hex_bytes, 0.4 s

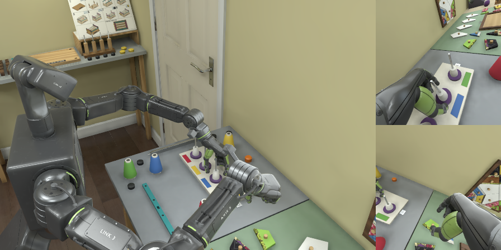R 184 783 792, -12 95 28, 91 -1 41, 23, tips 15 20 124, 15 73 125, 7 43 74, -10 40 66, -22 39 59. L 83 923 1075, -7 96 -28, -97 -1 23, 33, tips 15 -14 124, 15 -80 126, 6 -44 74, -10 -42 64, -22 -39 59. Base. Camera 978, -2 55 84, 100 3 0

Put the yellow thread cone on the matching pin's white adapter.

800800800800800800C088008008008008008008008008008008008008008008008987F75FE800800800A8280080080080080080080080080080380D808800800800800800800
